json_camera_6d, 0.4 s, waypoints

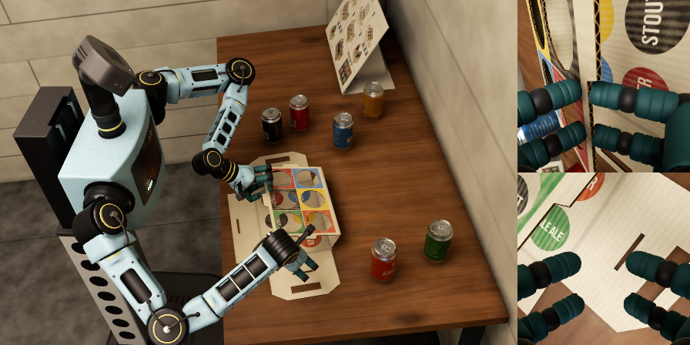R 96 226 1542, 20 25 95, 71 63 -31, 28, tips 19 -22 109, 19 22 109, -19 23 109, -19 -23 109. L 31 53 1715, 78 38 50, -62 59 52, 2, tips 19 -3 106, 19 -22 109, -19 -20 108, -19 -3 105. Base. Camera 1353, -9 -69 -72
{"right": {"position": [0.096, 0.226, 1.542], "rotation": [0.677, -0.734, 0.046, 0.708, 0.633, -0.314], "gripper": 0.028, "thumb": [0.019, -0.022, 0.109], "index": [0.019, 0.022, 0.109], "middle": [-0.019, 0.023, 0.109], "ring": [-0.019, -0.023, 0.109]}, "left": {"position": [0.031, 0.053, 1.715], "rotation": [0.097, 0.715, -0.692, -0.615, 0.590, 0.523], "gripper": 0.002, "thumb": [0.019, -0.003, 0.106], "index": [0.019, -0.022, 0.109], "middle": [-0.019, -0.020, 0.108], "ring": [-0.019, -0.003, 0.105]}, "base": [0.000, 0.000, 0.000]}

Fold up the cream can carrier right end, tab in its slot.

{"right": {"position": [0.122, 0.230, 1.506], "rotation": [0.949, -0.315, 0.035, 0.286, 0.805, -0.520], "gripper": 0.028, "thumb": [0.019, -0.022, 0.108], "index": [0.019, 0.022, 0.109], "middle": [-0.019, 0.023, 0.109], "ring": [-0.019, -0.023, 0.109]}, "left": {"position": [0.030, 0.076, 1.740], "rotation": [0.092, 0.718, -0.690, -0.566, 0.608, 0.556], "gripper": 0.000, "thumb": [0.019, -0.007, 0.102], "index": [0.019, -0.016, 0.108], "middle": [-0.019, -0.016, 0.108], "ring": [-0.019, -0.011, 0.096]}, "base": [0.000, 0.000, 0.000]}
